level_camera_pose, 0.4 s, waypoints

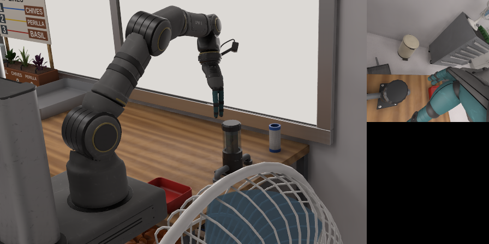R 61 525 1514, -1 97 25, 4 25 -97, 81, tips 13 -10 103, 18 89 104, 3 89 105. Base. Camera 1528, -2 35 93, 100 7 0
R515631628499597525504525403081t500500500i500500500m500500500 B500500500

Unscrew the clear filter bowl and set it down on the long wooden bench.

R524636632518595527446532422081
